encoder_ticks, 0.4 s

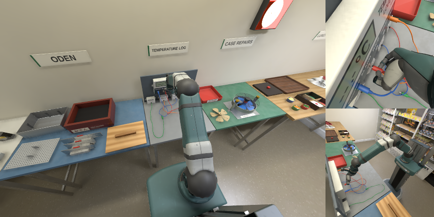R joints 8 51 70 37 100, 770 -73 143, 47 53 -71, -3 -79 -61, 2, tips 18 34 106, 19 56 108, 7 45 63. Torso joints 703. Base. Camera 16 152 794, 65 -18 -74, -26 -97 0
2143,2633,2847,2473,3190,2,18,34,106,19,56,108,7,45,63,703,0,0,2048

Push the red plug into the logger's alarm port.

2142,2653,2811,2490,3191,0,20,52,96,23,38,95,7,45,63,703,0,0,2048
